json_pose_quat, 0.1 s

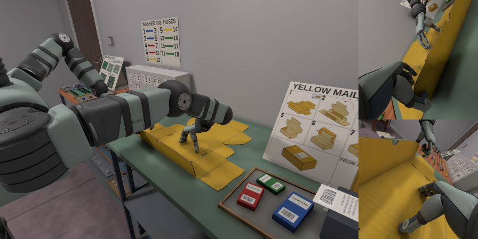R 564 -35 863, -13 6 -99, 8 100 5, 81, tips 12 -12 102, 18 89 104, 3 89 105, -11 90 102. L 476 162 891, 15 -8 -99, -88 45 -17, 30, tips 13 -10 91, 13 -69 91, 5 -37 62, -9 -34 55. Base. Camera 79 -575 1317, 58 70 -41, 75 -66 -6
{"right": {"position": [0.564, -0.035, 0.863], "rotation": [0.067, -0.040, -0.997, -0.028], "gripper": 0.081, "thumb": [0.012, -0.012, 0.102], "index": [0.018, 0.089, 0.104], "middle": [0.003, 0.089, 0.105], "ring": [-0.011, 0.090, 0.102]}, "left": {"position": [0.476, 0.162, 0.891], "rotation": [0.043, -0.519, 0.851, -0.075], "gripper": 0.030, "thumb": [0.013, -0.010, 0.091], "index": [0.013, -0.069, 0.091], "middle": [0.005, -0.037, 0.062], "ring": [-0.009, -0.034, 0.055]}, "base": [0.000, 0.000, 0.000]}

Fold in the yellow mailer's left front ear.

{"right": {"position": [0.555, -0.037, 0.841], "rotation": [0.086, -0.040, -0.995, -0.015], "gripper": 0.073, "thumb": [0.016, -0.005, 0.103], "middle": [0.004, 0.076, 0.108]}, "left": {"position": [0.505, 0.156, 0.894], "rotation": [0.038, -0.447, 0.890, -0.080], "thumb": [0.012, -0.010, 0.091], "index": [0.012, -0.070, 0.092]}}
